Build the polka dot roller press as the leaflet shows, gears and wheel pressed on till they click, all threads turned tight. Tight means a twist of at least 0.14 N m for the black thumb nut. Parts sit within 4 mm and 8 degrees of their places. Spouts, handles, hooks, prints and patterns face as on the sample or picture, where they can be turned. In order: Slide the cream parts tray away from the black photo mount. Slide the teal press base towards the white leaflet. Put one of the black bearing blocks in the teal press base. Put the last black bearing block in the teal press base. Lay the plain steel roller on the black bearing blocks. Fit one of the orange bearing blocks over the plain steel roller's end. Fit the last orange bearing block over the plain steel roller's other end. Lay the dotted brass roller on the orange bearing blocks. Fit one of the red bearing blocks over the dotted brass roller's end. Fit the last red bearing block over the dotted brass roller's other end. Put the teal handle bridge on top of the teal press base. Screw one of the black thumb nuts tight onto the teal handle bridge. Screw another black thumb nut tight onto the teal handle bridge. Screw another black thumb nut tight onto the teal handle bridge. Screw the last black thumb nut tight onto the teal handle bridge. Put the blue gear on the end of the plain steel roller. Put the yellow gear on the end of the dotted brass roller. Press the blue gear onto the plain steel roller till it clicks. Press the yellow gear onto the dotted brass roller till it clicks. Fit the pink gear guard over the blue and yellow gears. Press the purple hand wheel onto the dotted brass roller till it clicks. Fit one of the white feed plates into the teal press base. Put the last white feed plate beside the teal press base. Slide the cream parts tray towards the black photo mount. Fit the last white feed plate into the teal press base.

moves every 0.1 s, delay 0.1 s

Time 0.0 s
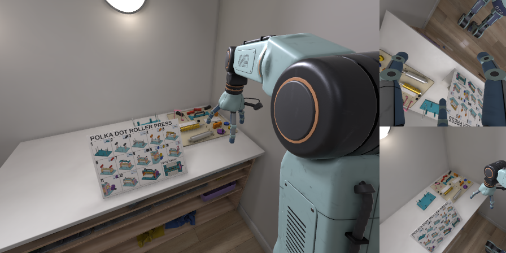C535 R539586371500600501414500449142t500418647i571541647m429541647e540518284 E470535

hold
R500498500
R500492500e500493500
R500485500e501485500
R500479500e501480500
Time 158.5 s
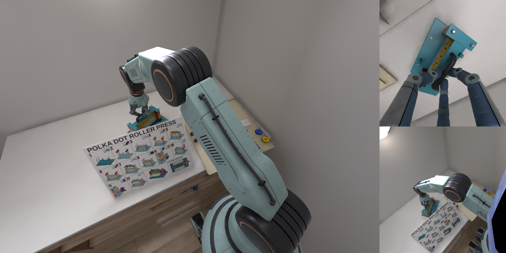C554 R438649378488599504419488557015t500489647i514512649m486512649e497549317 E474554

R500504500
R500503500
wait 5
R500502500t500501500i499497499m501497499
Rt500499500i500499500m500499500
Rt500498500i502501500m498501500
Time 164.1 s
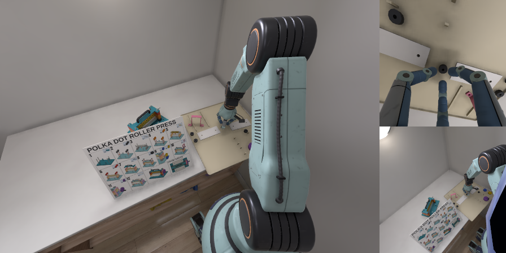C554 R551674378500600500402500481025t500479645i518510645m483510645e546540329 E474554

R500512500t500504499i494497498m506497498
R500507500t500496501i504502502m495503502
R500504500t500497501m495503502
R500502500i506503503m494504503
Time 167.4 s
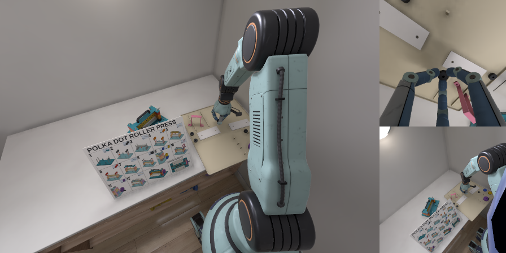C554 R538660380500600501411500455017t500484646i514508647m485508648e539532321 E474554

R448472511500476500500
R445476511500476500500
R443479511500476501500
R442482511499477501500
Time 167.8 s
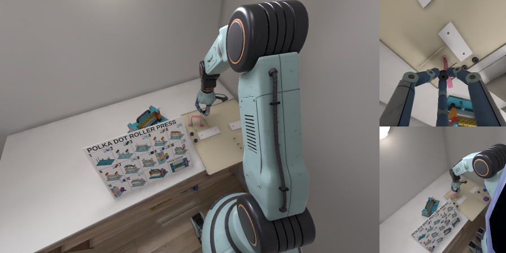C554 R515648385501600500433500426017t500484646i514508647m485508648e529531318 E474554

R442485512499477501500
R441488512500477501500
R441490512500476501500
R441492512500476501500
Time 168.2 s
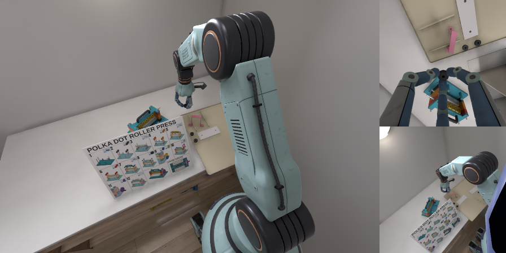C554 R489641389500600499463499407017t500484646i514508647m485508648e518538321 E474554

R440495512500475501500
R440499512500475501500
R443505511500474501500
R447511511501473501500
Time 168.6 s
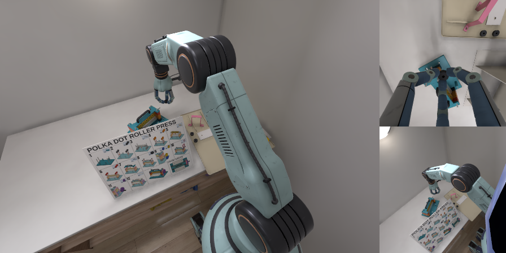C554 R462640394500600499501499400017t500484646i514508647m485508648e505553326 E474554

R458516509501477501500
R468518507500481501500
R481515504500487501500
R491511503501493501500
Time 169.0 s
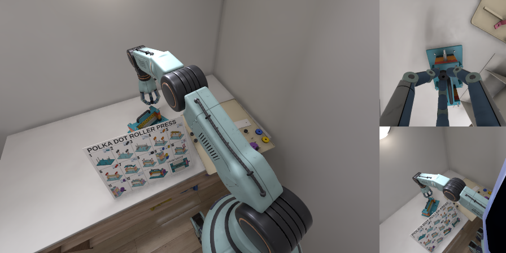C554 R445647397501600498534498406017t500484646i514508647m485508648e496572329 E474554

R497505502501497501500
hold
R500500500
hold
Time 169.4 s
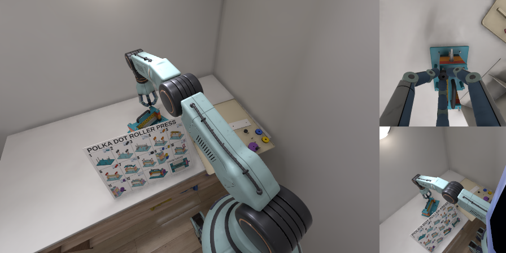C554 R444649398500600499538499407017t500484646i514508647m485508648e496573329 E474554

hold
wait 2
R500501500
R500502500499500500500
R500503500
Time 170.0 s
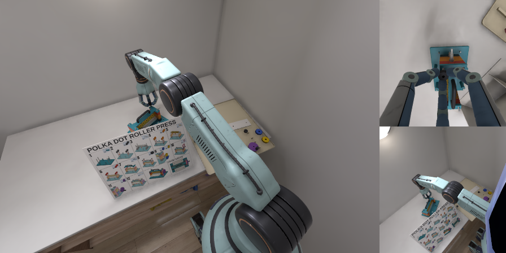C554 R444649398500600499538499407017t500484646i514508647m485508648e495573330 E474554

R500503500
R500504499
R500505499
R500505500
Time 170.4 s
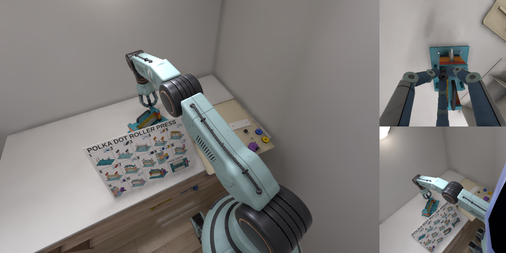C554 R444651398500600499538499407017t500484646i514508647m485508648e495574330 E474554

R500505500
R500504500
R500503500
R500502500
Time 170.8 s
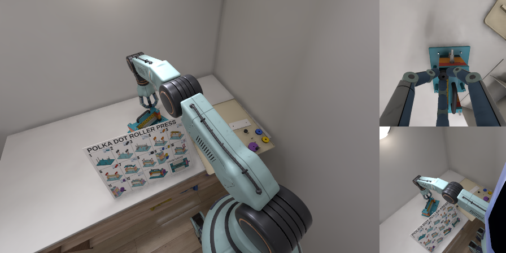C554 R444652398500600499538499407017t500484646i514508647m485508648e495575330 E474554

hold
hold
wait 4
R500500499501498500500t500501500i499500500m501500500
R499500498501497500500t500501500i499500500m501500500
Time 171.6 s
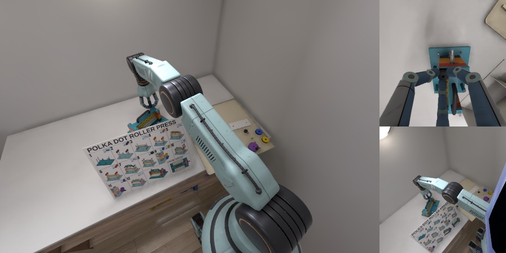C554 R444653398500600499539500408018t500483647i515509647m485508648e495574330 E474554

R496501497501498499500t500498500i502501500m498501500
R493501497t500496500i503502500m497502500
R494501494t500497499i502502499
R499501491
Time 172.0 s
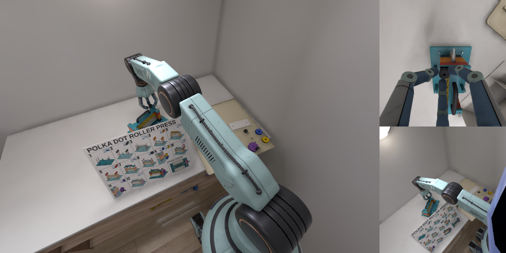C554 R442653396501600500540500409026t500480646i521510648m482510648e494573329 E474554

R506500493m499501500
R512499499
R512500505t500503499
R509501509t500506498
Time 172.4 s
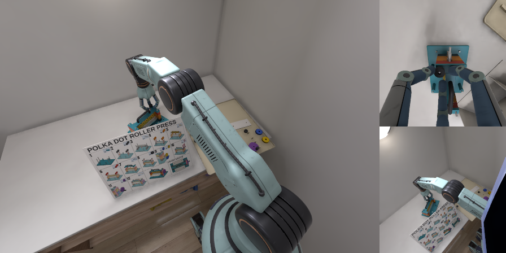C554 R446653396500600500540500409029t500475647i519511647m482510648e496568328 E474554

R502501511t500507498
R495500511
R490500508t500501500
R488500502t500499500
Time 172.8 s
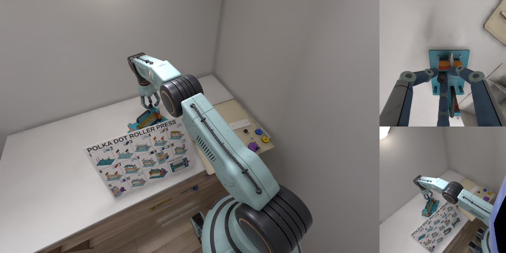C554 R444653400501600500540500409027t500481646i519511647m480513648e495577331 E474554

R489500496t500498501m501495498
R493500490m500498499
R498500487m499500500
R503500488i494501499
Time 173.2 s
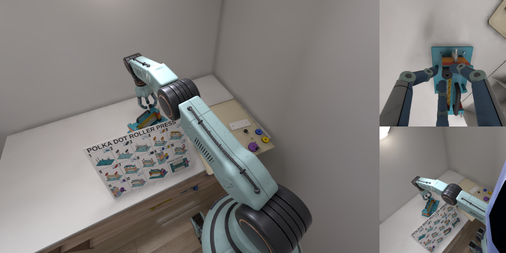C554 R442653396501600500540500409029t500480647i524510648m481510647e494575329 E474554

R509501492i493501499m500501500
R512500498
R512500505t500503499i499500500
R510501509t500506498i501500500
